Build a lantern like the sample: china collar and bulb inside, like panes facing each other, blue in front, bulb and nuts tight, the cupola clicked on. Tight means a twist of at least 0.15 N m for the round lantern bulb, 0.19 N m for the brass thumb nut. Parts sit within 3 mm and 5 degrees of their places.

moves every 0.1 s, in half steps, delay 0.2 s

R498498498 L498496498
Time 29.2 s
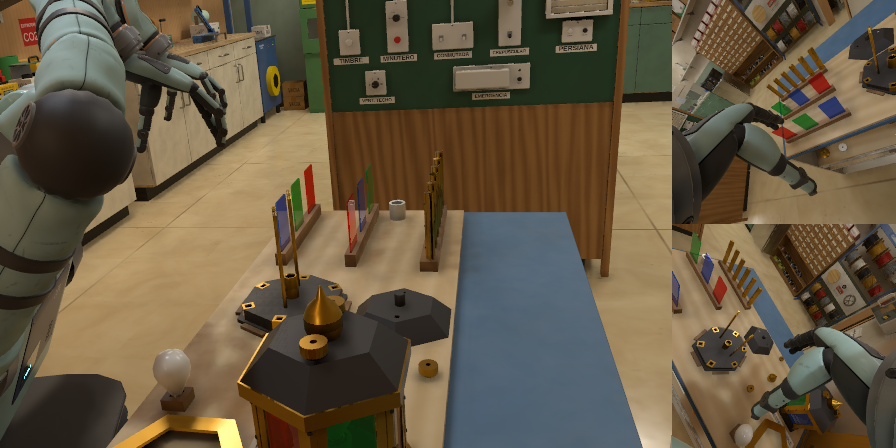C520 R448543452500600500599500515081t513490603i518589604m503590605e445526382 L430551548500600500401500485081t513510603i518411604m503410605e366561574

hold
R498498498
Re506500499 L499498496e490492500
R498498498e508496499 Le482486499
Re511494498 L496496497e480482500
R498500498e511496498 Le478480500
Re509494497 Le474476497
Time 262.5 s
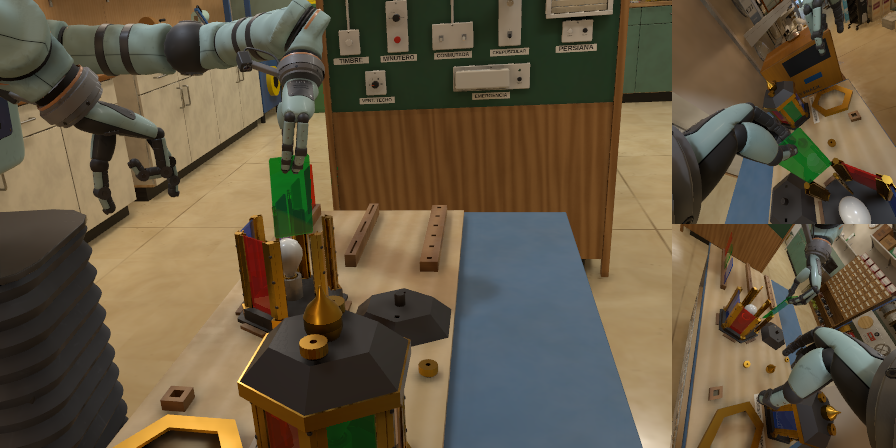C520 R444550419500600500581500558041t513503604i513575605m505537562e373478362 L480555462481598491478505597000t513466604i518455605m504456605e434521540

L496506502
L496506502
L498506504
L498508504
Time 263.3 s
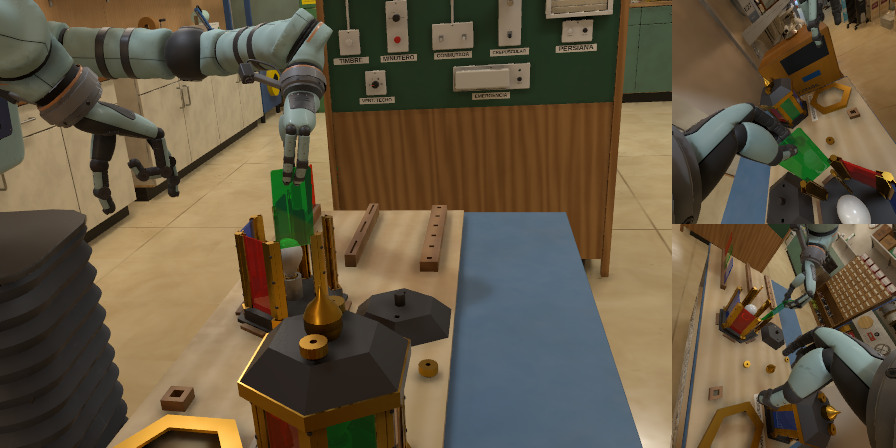C520 R444550419500600500581500558041t513503604i513575605m505537562e373478362 L480560462481598491478505597000t513466604i518455605m504456605e433524540

hold
L496514506
L494532508
L494538508
L494540508
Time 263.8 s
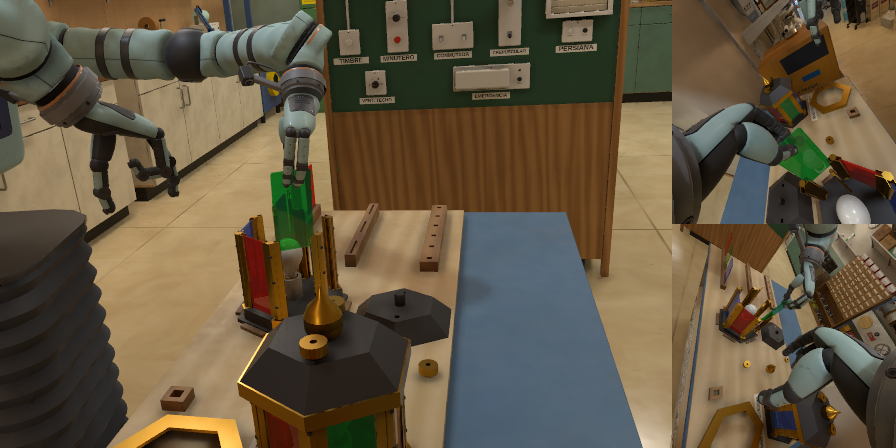C520 R444550419500600500581500558041t513503604i513575605m505537562e373478362 L480561462481598491478505597000t513466604i518455605m504456605e433525540

L494544506
L494548506
L494548504
L494546504
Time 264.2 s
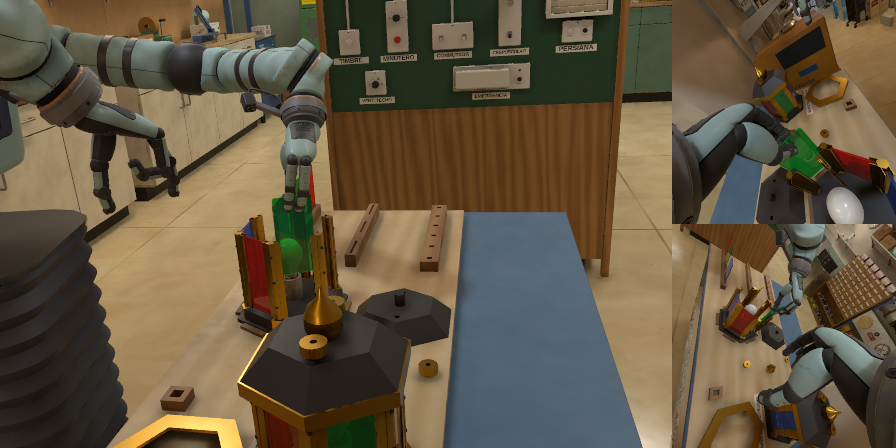C520 R444550419500600500581500558041t513503604i513575605m505537562e373478362 L480571463481598491478505597000t513466604i518455605m504456605e432531541

L496540506e496518494
L498532504e496512492
L498524504
L496514502
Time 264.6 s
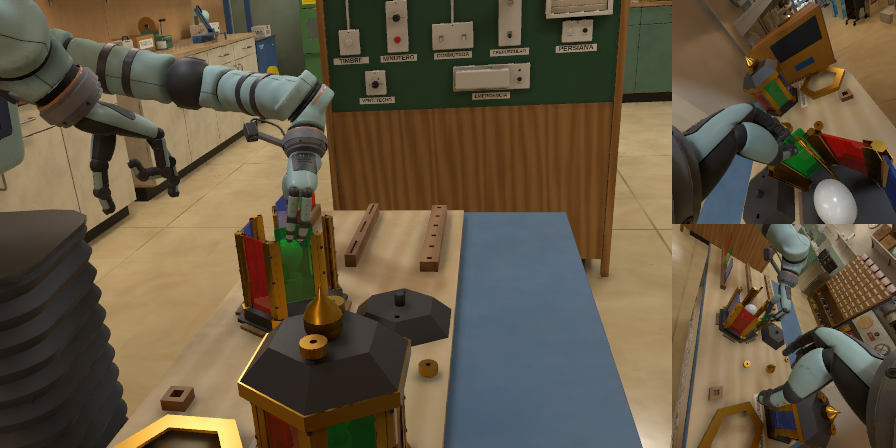C520 R444550419500600500581500558041t513503604i513575605m505537562e373478362 L479582464481598490478505597000t513466604i518455605m504456605e431536541

L496504502
hold
hold
L498498502t500494498i500503499m500503498
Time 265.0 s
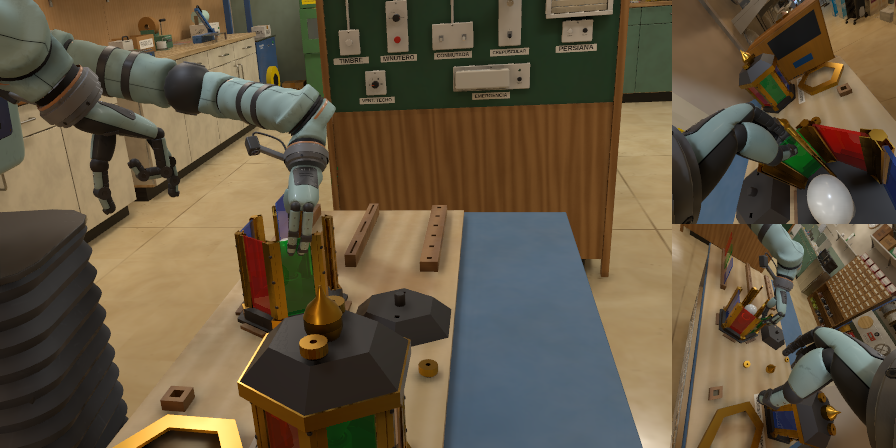C520 R444550419500600500581500558041t513503604i513575605m505537562e373478362 L479586464481598490478505597000t513466604i518455605m504456605e431538540

Lt501500500i500501500m500501500
Lt500501500i500499500m500499500
Lt500501500i500498500m500498500
Lt500502500i500497500m500497500
Lt500502500i500497500m500497500
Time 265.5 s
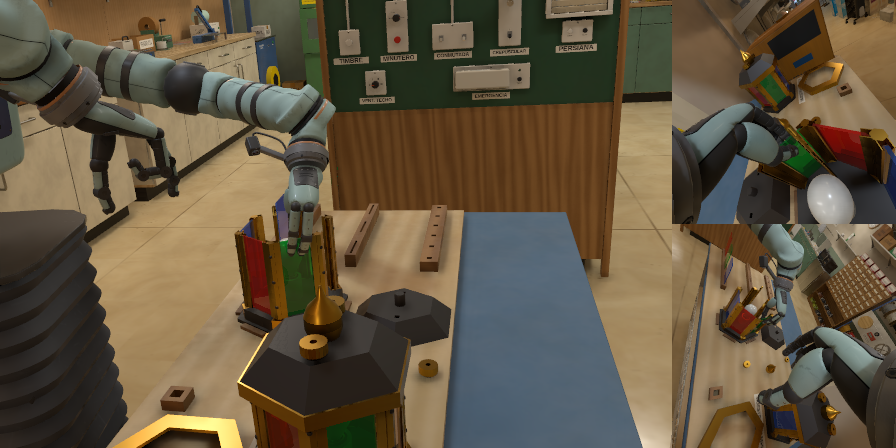C520 R444550419500600500581500558041t513503604i513575605m505537562e373478362 L479586464481598491478505597000t514468604i518454605m504456605e431538540

Lt499508500i500492500m500490500
Lt499507500
hold
hold
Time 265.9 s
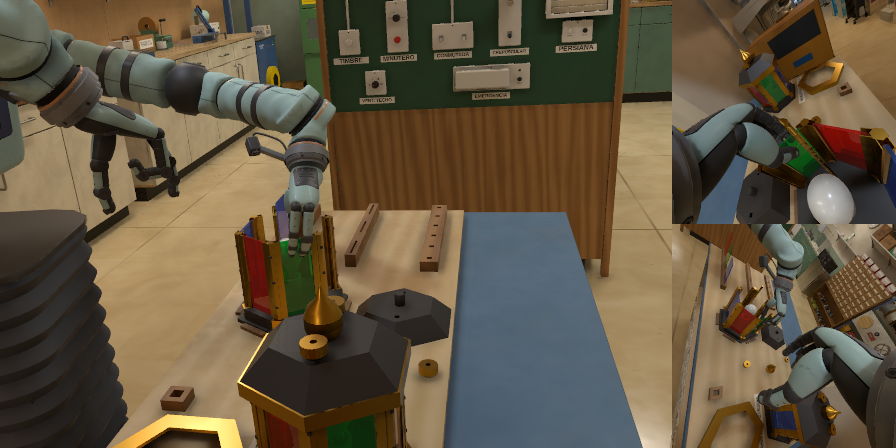C520 R444550419500600500581500558041t513503604i513575605m505537562e373478362 L479586464481598491478505597008t513471604i518450605m503451605e431538540

hold
hold
L496484502
L496464502
L498446502
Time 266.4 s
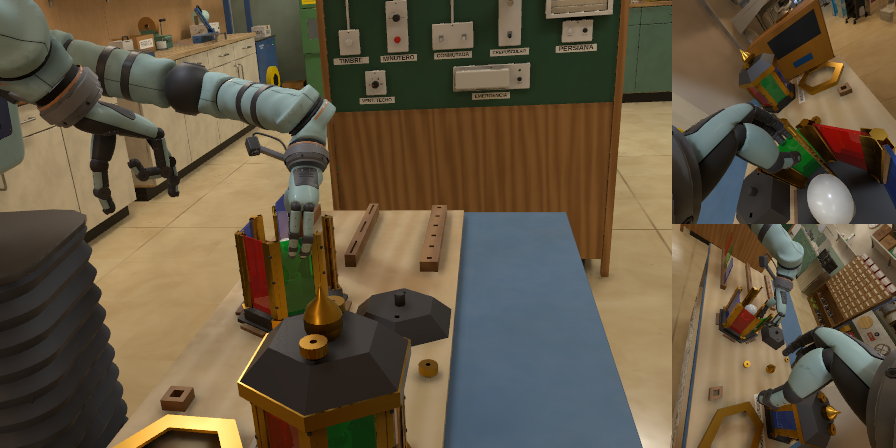C520 R444550419500600500581500558041t513503604i513575605m505537562e373478362 L479586464481598491478505597019t513476604i518445605m503444605e431538540

L498434502
L494428514500494498500
L490426534500484498500
L488438552500476496500e500460578
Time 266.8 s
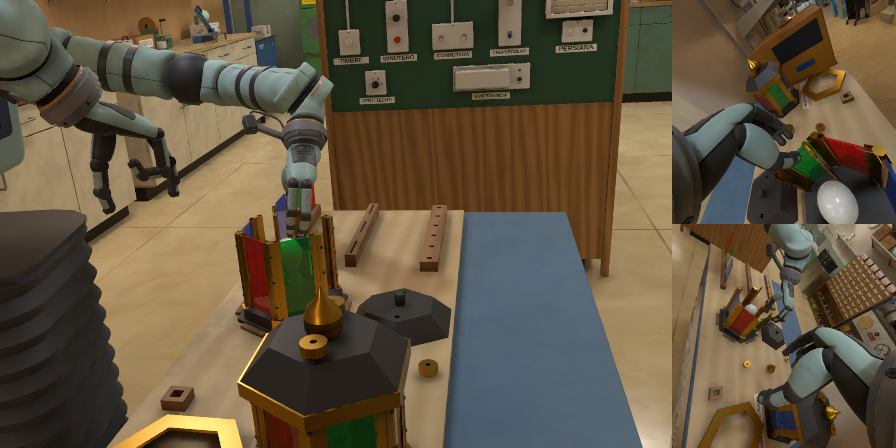C520 R444550419500600500581500558041t513503604i513575605m505537562e373478362 L479576464481598491478505597019t513476604i518445605m503444605e432533542

L486460564502470496500
L484478570502468496500
L484490570502468496500
L484498568502468496500
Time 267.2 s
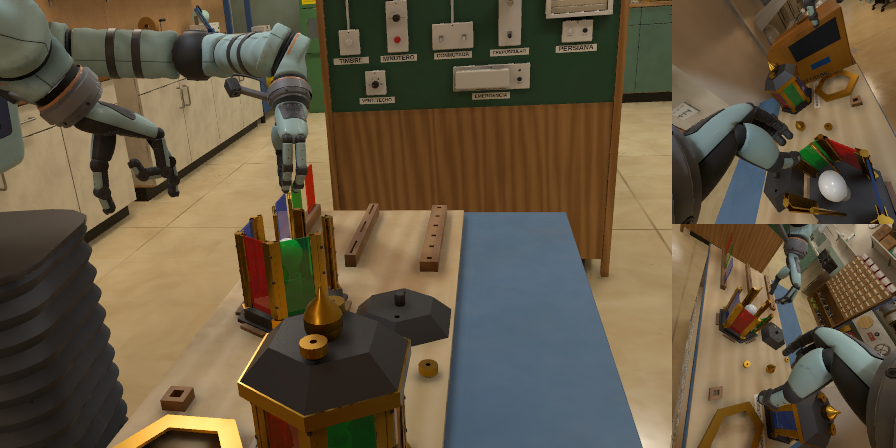C520 R444550419500600500581500558041t513503604i513575605m505537562e373477362 L477564473486598489462505592019t513476604i518445605m503444605e432525558

L484504568504468496500
L484506568504466496500
L484510568504466498500
L484512568504468498500
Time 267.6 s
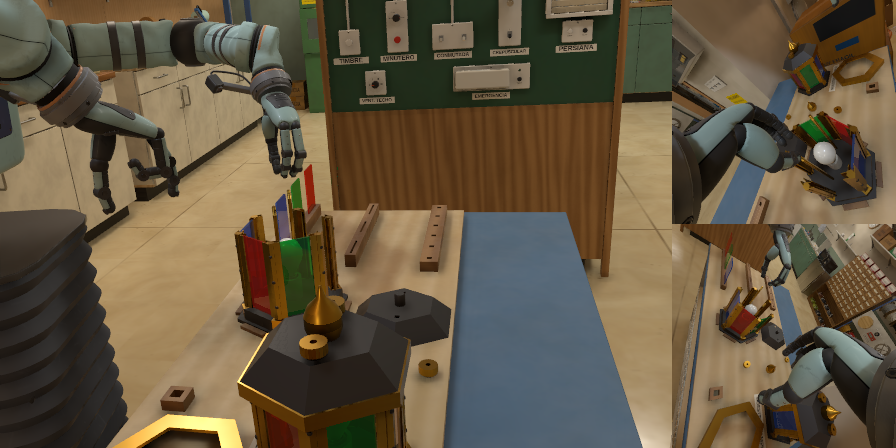C520 R444550419500600500581500558041t513503604i513575605m505537562e373477362 L475563488493599488440506580019t513476604i518445605m503444605e426520575

L486516568506468496500
L486520568506466496500
L486522568506466498500
L484526568506466498500
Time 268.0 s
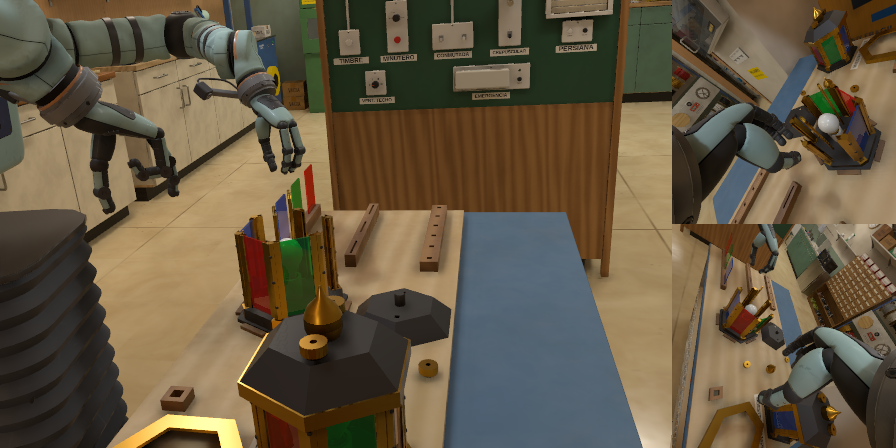C520 R444550420500600500581500558041t513503604i513575605m505537562e373477362 L472567503499599490422506562019t513476604i518445605m503444605e419518587

L484530568506466498500
L486538568506466498500
L486548566506466498500
L488556554506472498500
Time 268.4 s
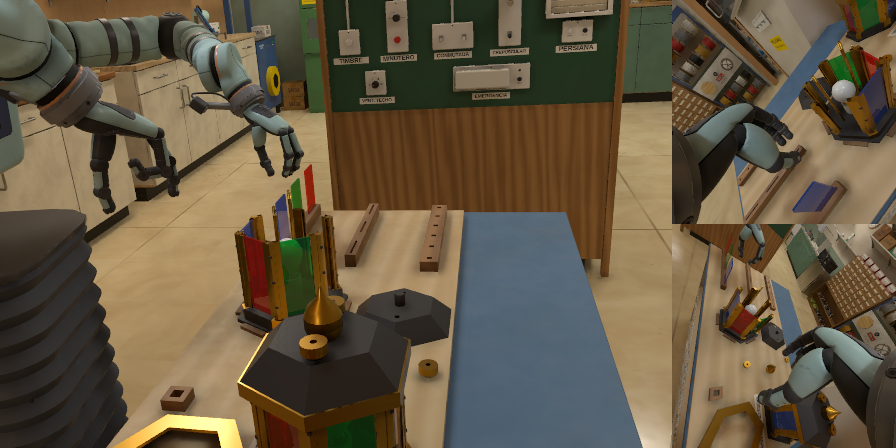C520 R444550420500600500581500558041t513503604i513575605m505537562e373477362 L469573518503600494409505540019t513476604i518445605m503444605e412519596

L492558534504484500500
L494552516502492500500
L496542504
L498526500
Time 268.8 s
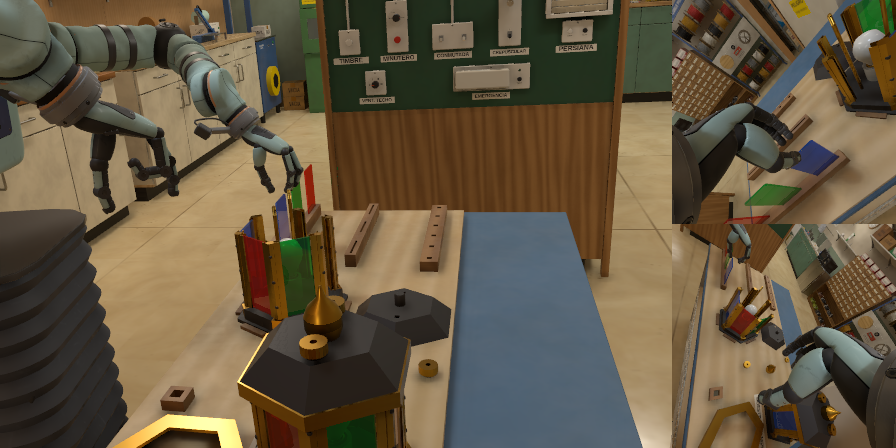C520 R444550420500600500581500558041t513503604i513575605m505537562e373477362 L467585530505600498403505522019t513476604i518445605m503444605e407524600

L498510500
hold
L498496500
hold
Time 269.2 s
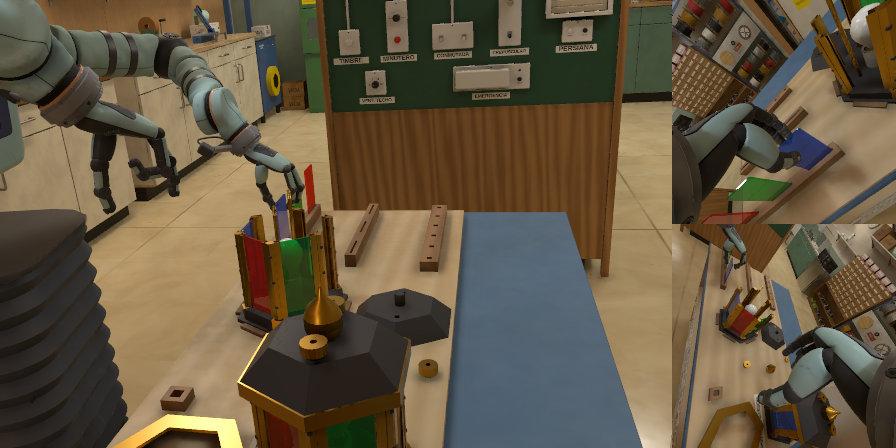C520 R444550420500600500581500558041t513503604i513575605m505537562e373477362 L467592531505600499402505520019t513476604i518445605m503444605e407529599

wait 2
L500496498
hold
L498498498
hold
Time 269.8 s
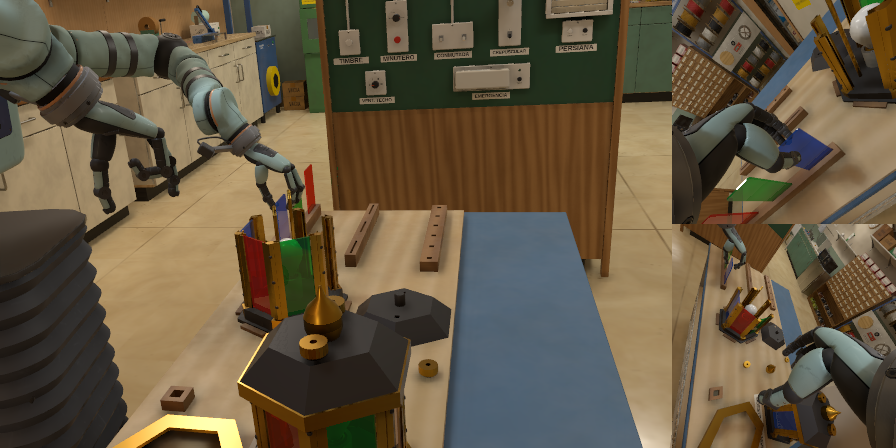C520 R444550420500600500581500558041t513503604i513575605m505537562e373477362 L467592530505600499402505520019t513476604i518445605m503444605e407529599

hold
Lt500498500i499503500m500503500
Lt500496500i499505500m500505500
Lm500505500
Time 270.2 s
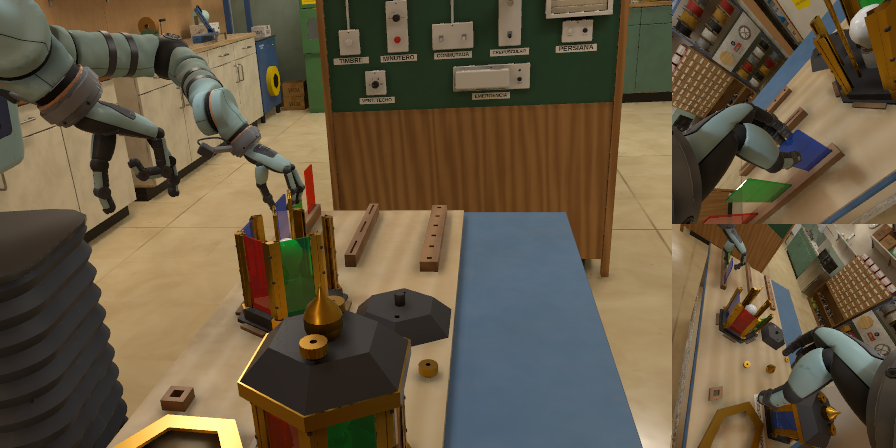C520 R444550420500600500581500558041t513503604i513575605m505537562e373477362 L467592530505600499402505520019t513476604i518445605m503444605e408529599

Lt500497500i500505500m500505500
Lt500497500i500505500m500505500
Li500505500m500505500
Lt500497501i500506500m500505500
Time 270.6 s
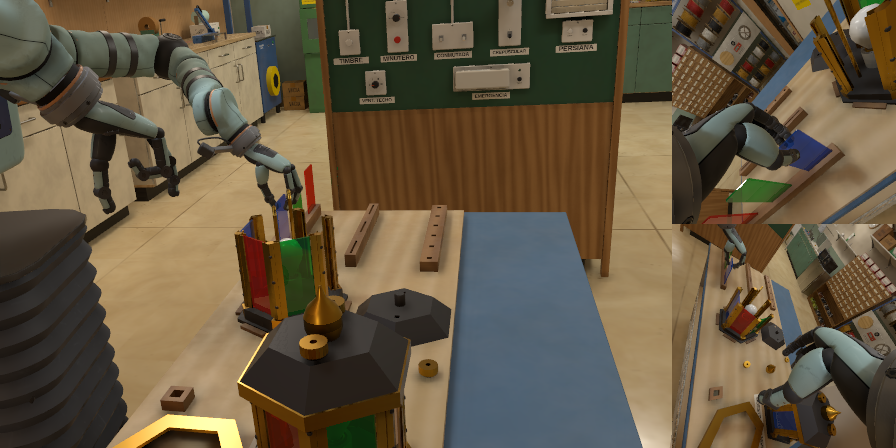C520 R444550420500600500581500558041t513503604i513575605m505537562e373477362 L467592530505600499402505520009t513472604i517451605m503451605e407529599

Lt500497501i500505500m500505500
Lt500496500
Lt500498499m500501499
Lt500493497i500505498m500502498
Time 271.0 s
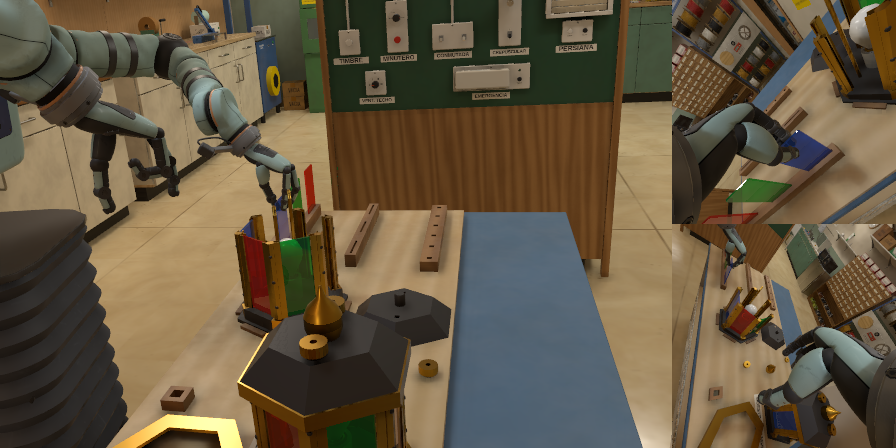C520 R444550420500600500581500558041t513503604i513575605m505537562e373477362 L467592530505600499402505520001t513470605i518456606m503456606e407529599

Lt501488496i499508497m500503498
Lt501485495i499509496m500504498
hold
Li500510496m501505498
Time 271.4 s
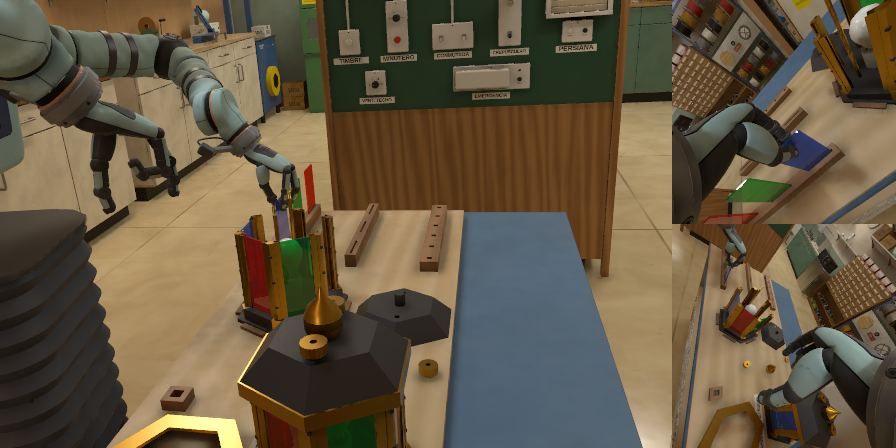C520 R444550420500600500581500558041t513503604i513575605m505537562e373477362 L467592530505600499402505520000t513468604i517457606m503457605e407529599

hold
hold
L498482502
L498468500
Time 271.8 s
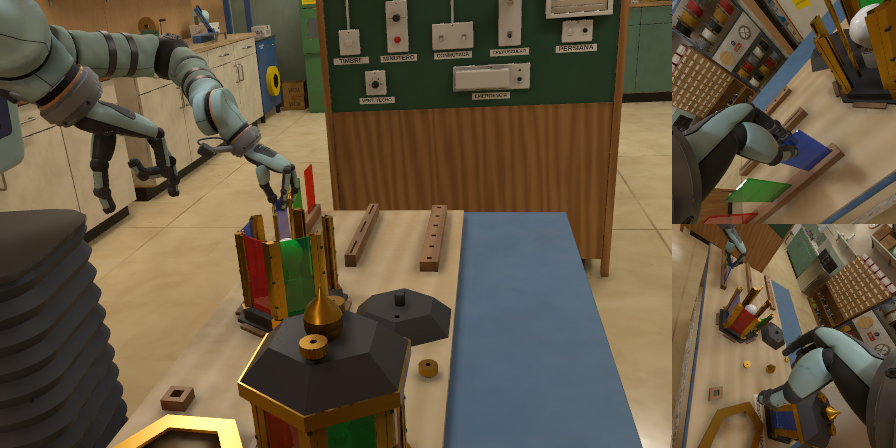C520 R444550420500600500581500558041t513503604i513575605m505537562e373477362 L467592530505600499402505520000t513468604i520458606m504457605e407529599

L496462500e504472500
L496458500
L498448500
L498438500
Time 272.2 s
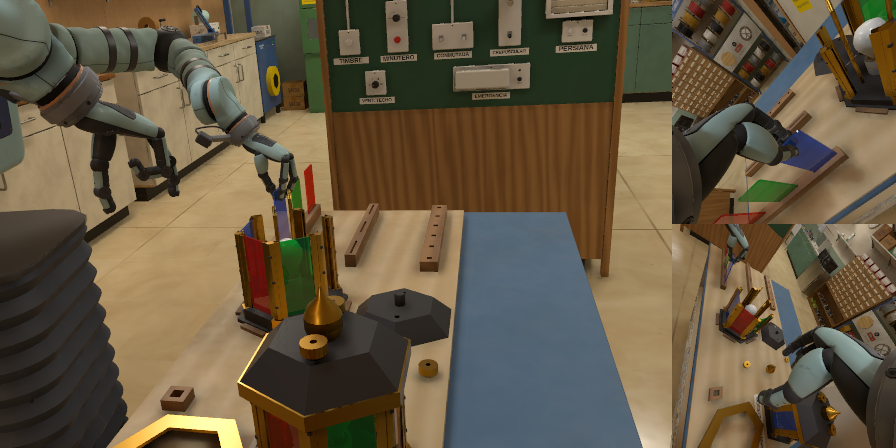C520 R444550420500600500581500558041t513503604i513575605m505537562e373477362 L467586530505600499402506520000t513468605i520458605m504457605e408525599

L500432500
L498430500
L498428500
L500426498t502486495i497509496
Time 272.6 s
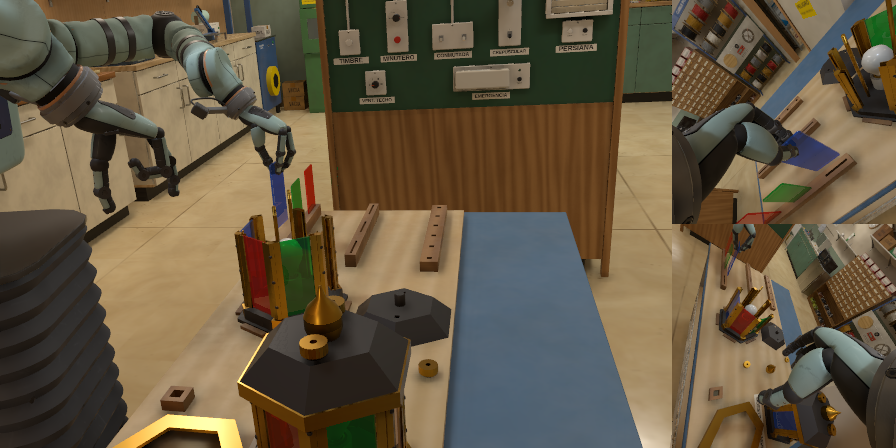C520 R444550420500600500581500558041t513503604i513575605m505537562e373478362 L467573530505600499402506520000t513468605i520458605m504457605e407518600

L502422490
L506420478
L516424458
L526434436
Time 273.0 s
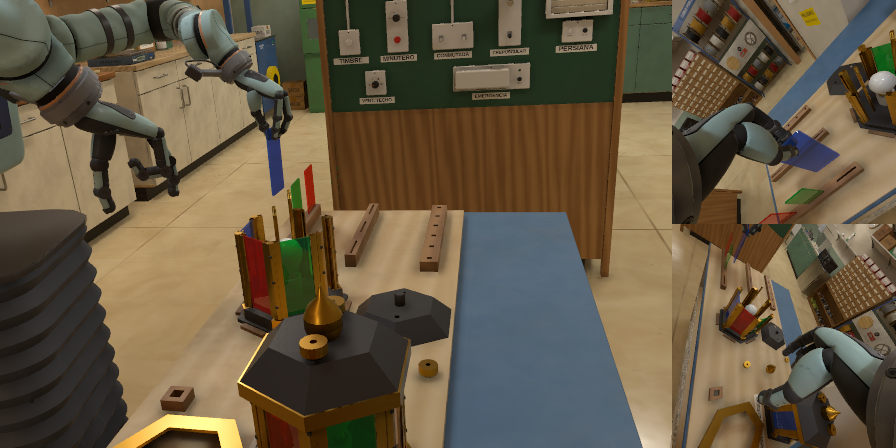C520 R444550420500600500581500558041t513503604i513575605m505537562e373478362 L468557529506600499402506520000t513468605i519458605m504457605e407509600

L530446422
L532458416500498500500
L534468414
L534474412
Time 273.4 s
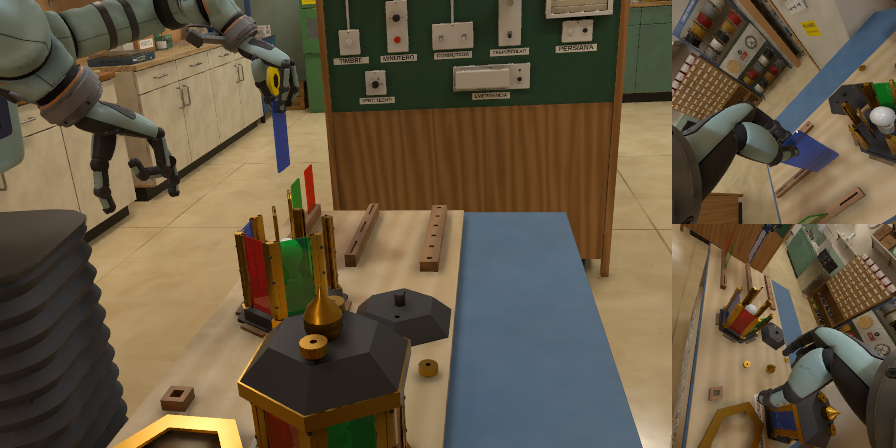C520 R444550420500600500581500558041t513503604i513575605m505537562e373477362 L474544514505600499402505520000t513468605i518458605m504457605e416504590

L534484410
L534494410
L534506412
L534518416
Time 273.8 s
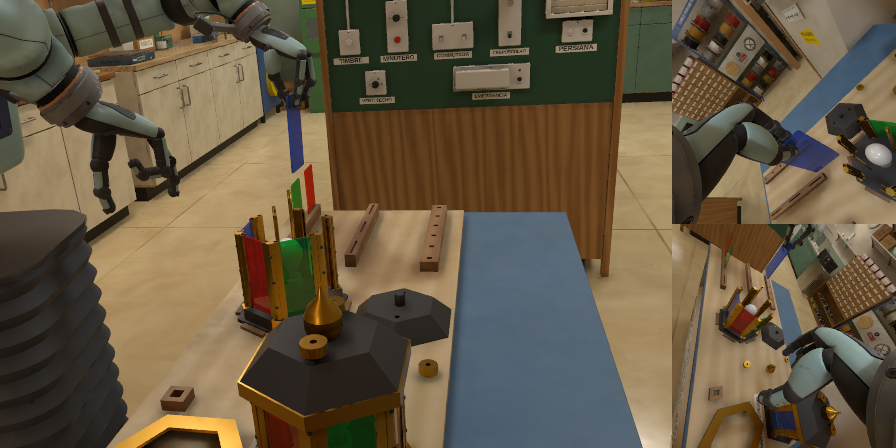C520 R444550419500600500581500558041t513503604i513575605m505537562e373478362 L482540494504600500402504519000t513468605i518458605m504457605e427501571

L528538430
L520554448498498498500
L512554474
L502542494e504524488
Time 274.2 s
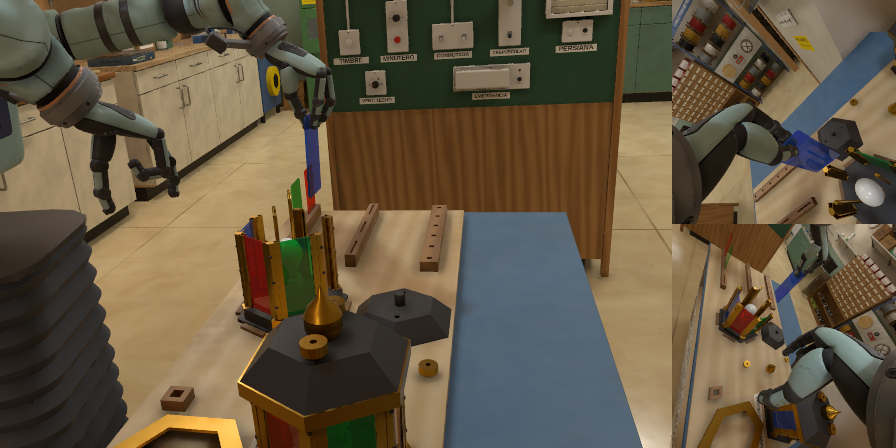C520 R444550419500600500581500558041t513503604i513575605m505537562e373478362 L489546477504600500402504519000t513468605i518458605m504457605e432505552

L498522502e500508500
Le500504500
L498498502500500498500
L498498502
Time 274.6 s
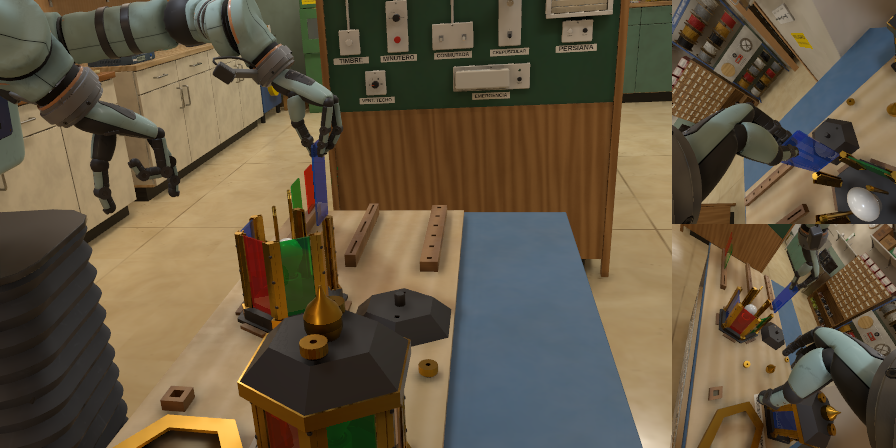C520 R444550419500600500581500558041t513503604i513575605m505537562e373478362 L490554475505600499402505518000t513468605i518458605m504457605e433509548

hold
hold
hold
L496496504
L496496506
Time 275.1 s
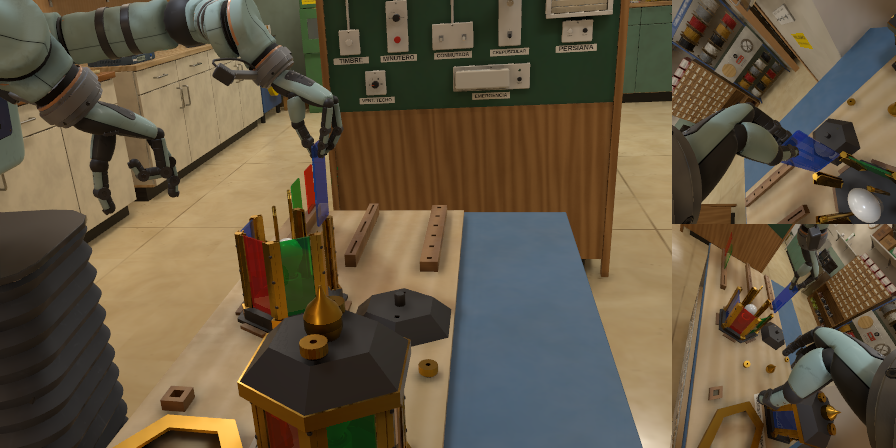C520 R444550419500600500581500558041t513503604i513575605m505537562e373478362 L490554474505600499402505518000t513468605i518458605m504457605e433509548

hold
hold
hold
L496498502t503486494i498509496m500505497
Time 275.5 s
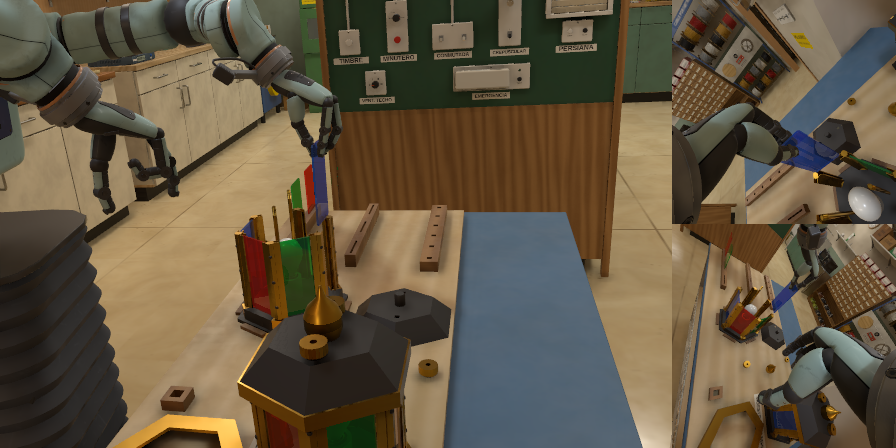C520 R444550419500600500581500558041t513503604i513575605m505537562e373478362 L490554475505600499402505518000t513468605i518458605m504457605e433509548

L496500502500498500500
L498502504500496500500
L498500504
L498500504500498500500
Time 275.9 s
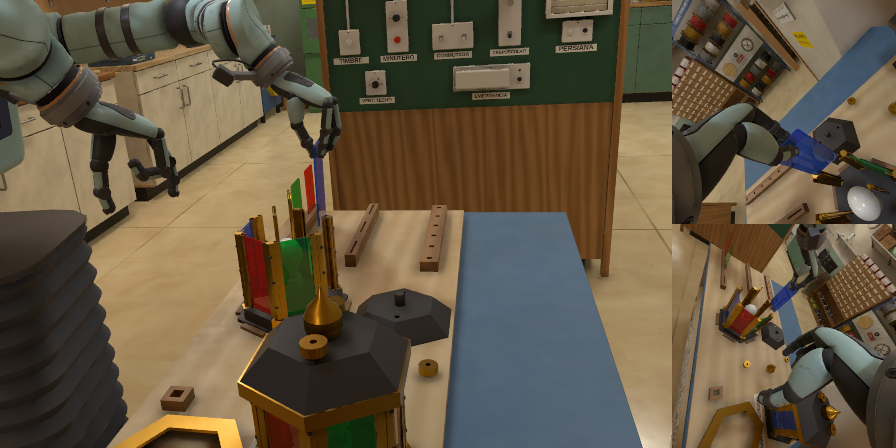C520 R444550419500600500581500558041t513503604i513575605m505537562e373478362 L490554475505600499402505517000t514468604i517457605m504457605e433510548

L496500504500498500500
L496498502500498500500
hold
hold
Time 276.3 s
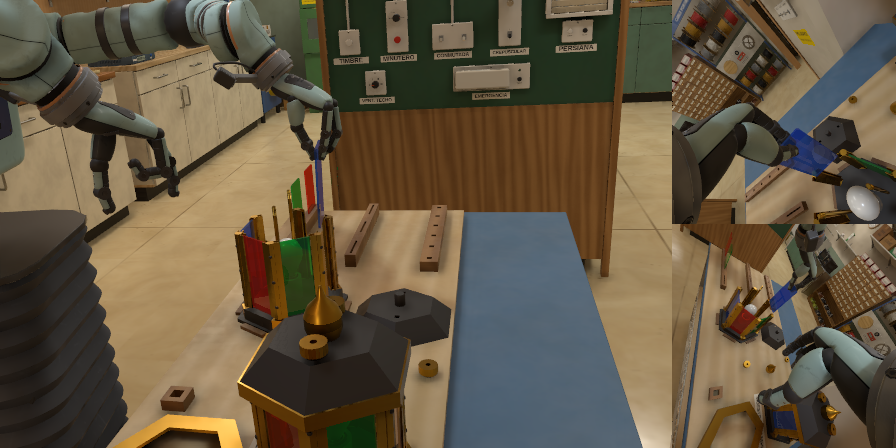C520 R444550419500600500581500558041t513503604i513575605m505537562e373478362 L490555475505600499401505516000t514468604i517457605m504458605e433510548

hold
L498498502500504500500
L500498500500510500500
L500496500500512500500t501487495
L500496498498512498500
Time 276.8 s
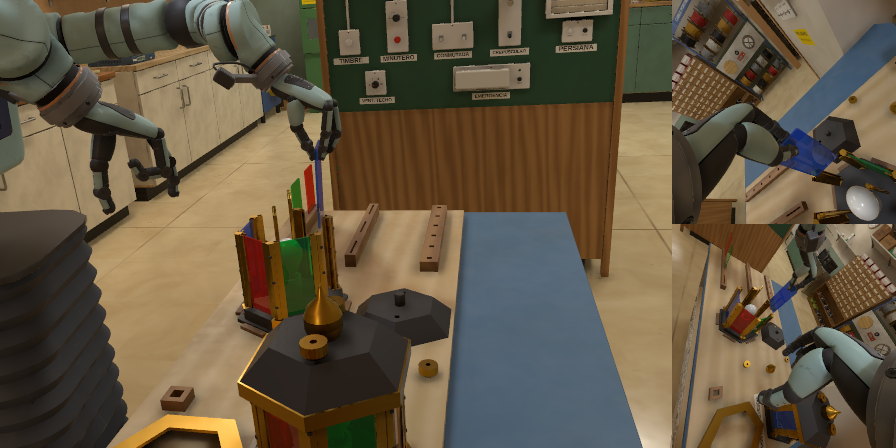C520 R444550419500600500581500558041t513503604i513575605m505537562e373478362 L490555475505600500402505517000t514468604i517457605m504458605e433510548

L500496498498512498500
L500496500500510500500
L498496502500506500500
hold
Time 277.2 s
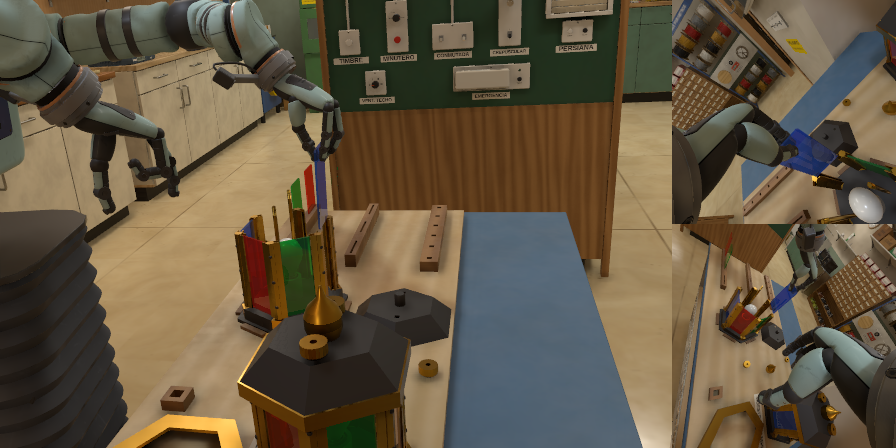C520 R444550419500600500581500558041t513503604i513575605m505537562e373478362 L491555474505600499403506526000t513468604i517457605m504458605e433511549

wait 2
L496498502
hold
L496502500
L498506500
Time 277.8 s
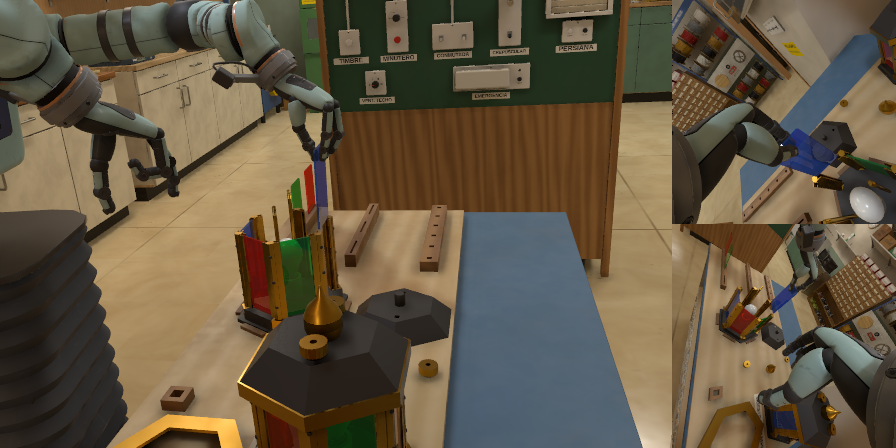C520 R444550419500600500581500558041t513503604i513575605m505537562e373478362 L490555474505600499404505528000t513468604i517457605m504458605e433511550

L498506502
L498506502
L496508502
L496508502
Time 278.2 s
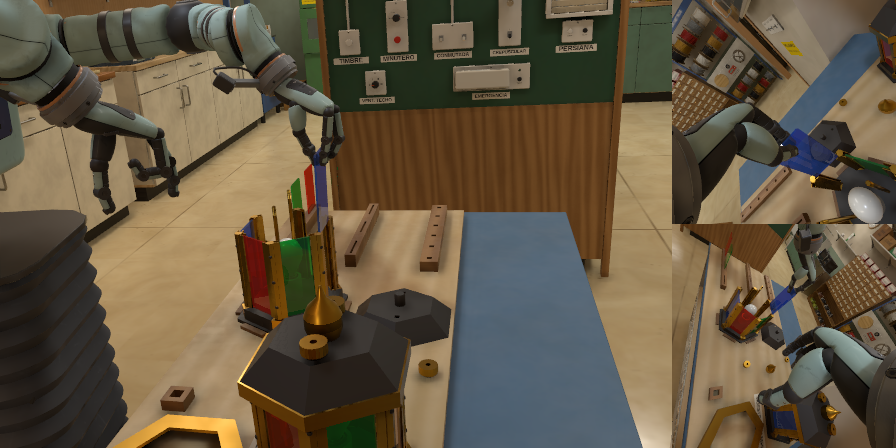C520 R444550419500600500581500558041t513503604i513575605m505537562e373478362 L491557474505600499404505528000t513468604i517457605m504458605e433512549

L498506502
L498506502
hold
hold
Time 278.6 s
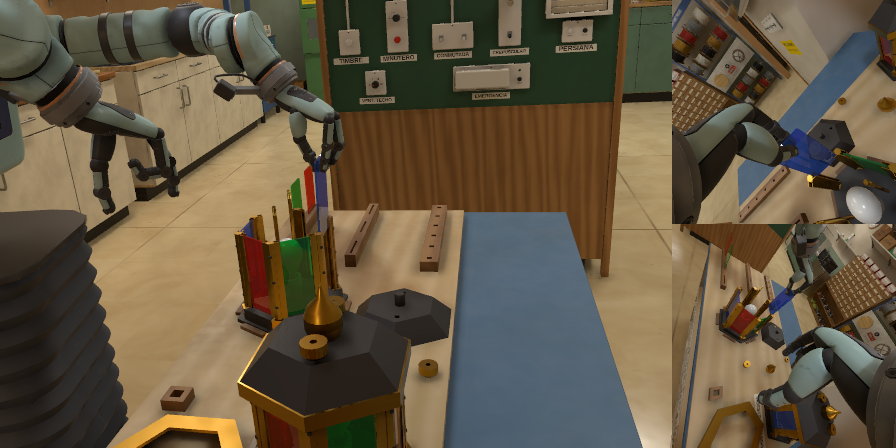C520 R444550419500600500581500558041t513503604i513575605m505537562e373478362 L490559474505600499404505528000t513468604i517457605m504458605e434514549

hold
L496514504
L496532506
L496540506
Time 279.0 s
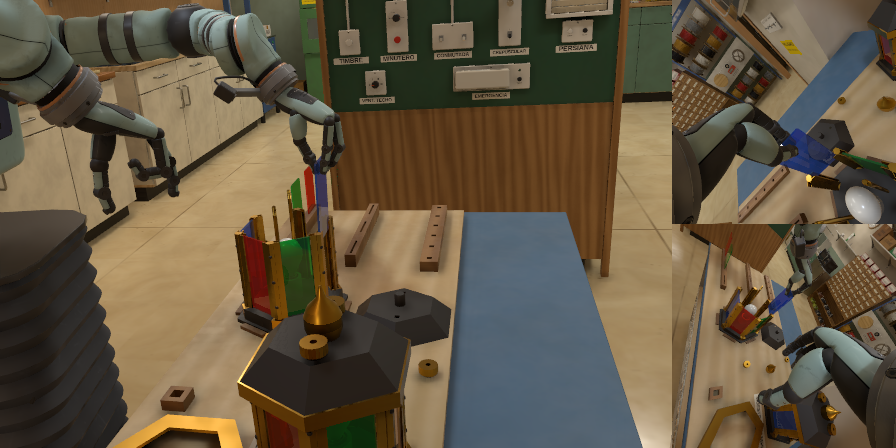C520 R444550419500600500581500558041t513503604i513575605m505537562e373478362 L490560474505600498404506528000t513468604i517457605m504458605e434514549

L494542504
L494544502t500487496m500503499
L496546502
L496548504
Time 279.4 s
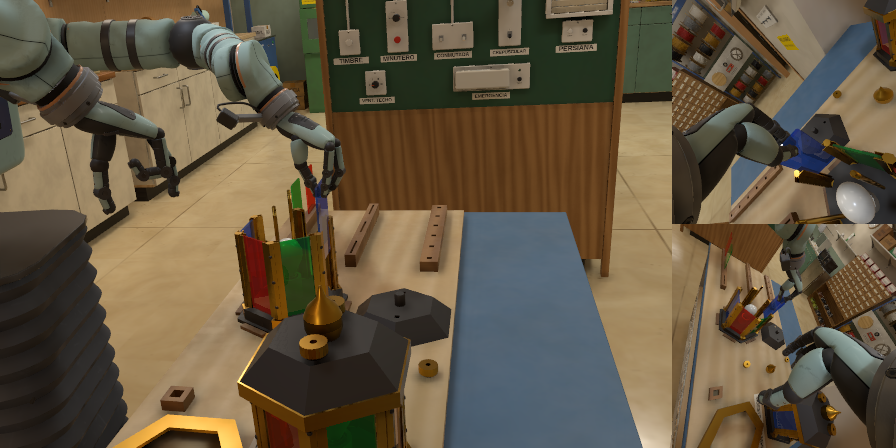C520 R444550419500600500581500558041t513503604i513575605m505537562e373478362 L490570474505600498404505528000t513468604i517457605m504458605e433519550

L496546504
L496540502
L496534502e498516492
L498524502
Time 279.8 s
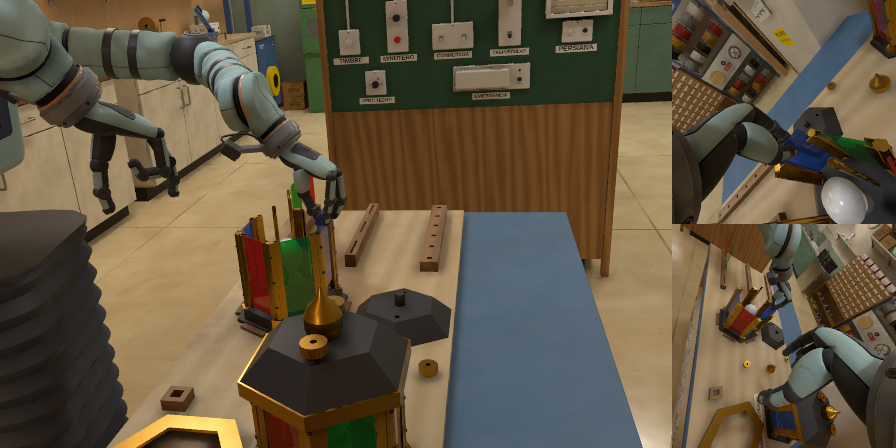C520 R444550419500600500581500558041t513503604i513575605m505537562e373478362 L490581474505600499404505528000t513468604i517457605m504457605e433526549

L498514502
L496504502
hold
L498500504
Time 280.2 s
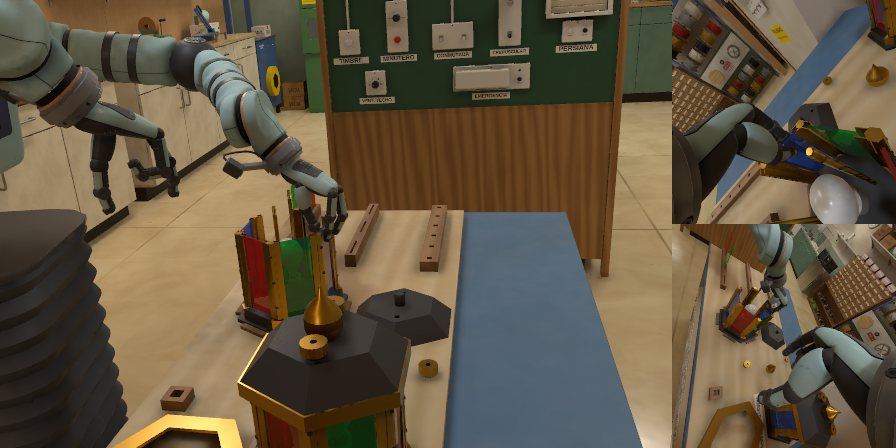C520 R444550419500600500581500558041t513503604i513575605m505537562e373477362 L490586474505600499404506528000t513468604i517457605m504457605e433529548

hold
Lt501490496i500507497
Lt500497499i500503499m500501499
Lt500501500i500499500m500499500
Lt500501500i500499500m500498500
Lt500502500i500498500m500498500
Lt500502500i500498500m500497500
Lt500506500i499492500m500493500
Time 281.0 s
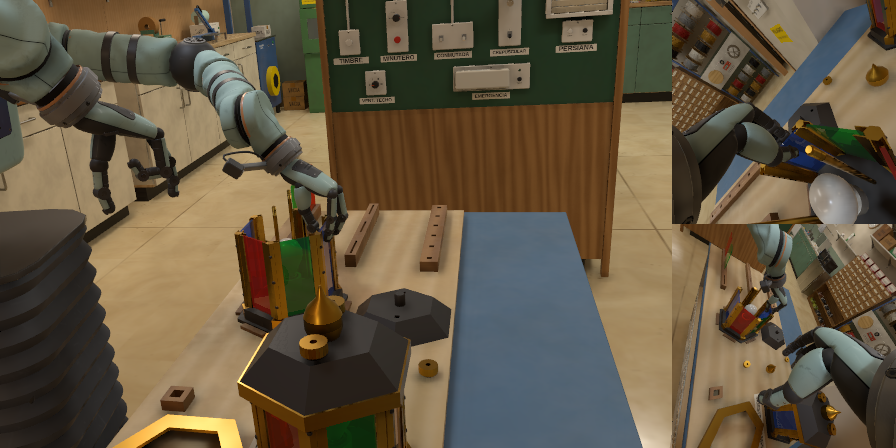C520 R444550419500600500581500558041t513503604i513575605m505537562e373477362 L489586475505600499404505528001t513470605i517456606m504456605e432529548

Lt500508500i500489500m500490500
Lt500505500i501491500
hold
hold
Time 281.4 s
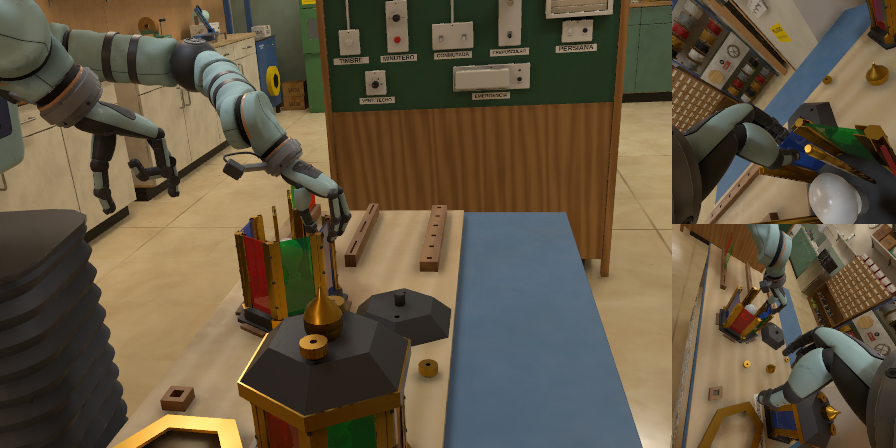C520 R444550419500600500581500558041t513503604i513575605m505537562e373477362 L489587475505600499404505528013t513475605i516449606m504449605e432529548

hold
L498492502
L498474502
L498452502
L496434510
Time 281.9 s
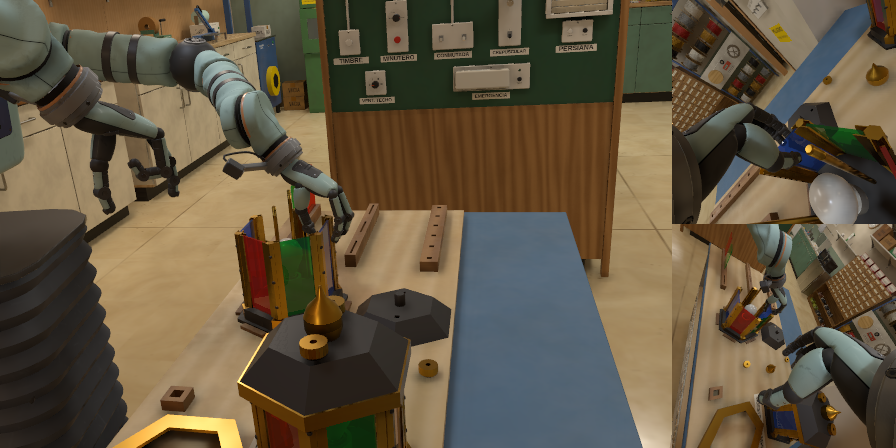C520 R444550419500600500581500558041t513503604i513575605m505537562e373477362 L489586475505600499404505528020t513477605i517444606m504445605e432529548

L494426522502500500500
L492436552504498500500
L490452582504498500500
L486470598504498500500
